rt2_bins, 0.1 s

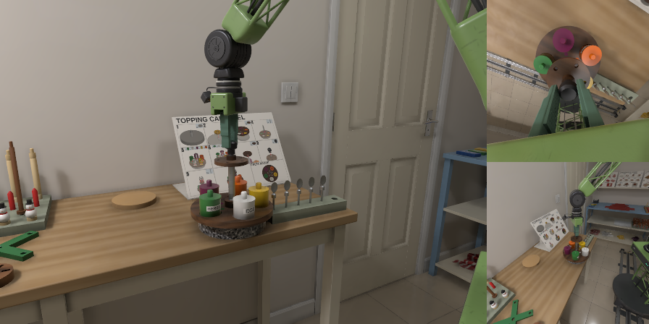R 728 57 218, 0 0 -100, 28 -96 0, 30. Base. Camera 154 669 376, 64 -74 -23, -76 -65 0

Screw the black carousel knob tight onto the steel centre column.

0 128 128 128 128 128 128 254 128 128 128
